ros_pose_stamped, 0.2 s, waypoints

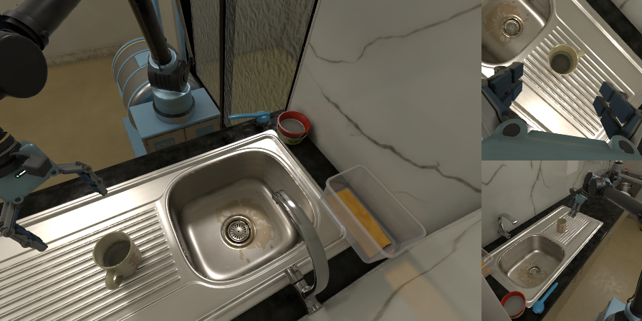R 887 -371 997, 36 21 -91, 51 -86 0, 120. Camera 1203 -203 1474, -50 33 -80, 47 88 7
pose: {position: {x: 0.8873, y: -0.3708, z: 0.9974}, orientation: {x: -0.942, y: -0.258, z: -0.206, w: 0.057}}
gripper: {position: 0.1200}

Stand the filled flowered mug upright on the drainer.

finished: true
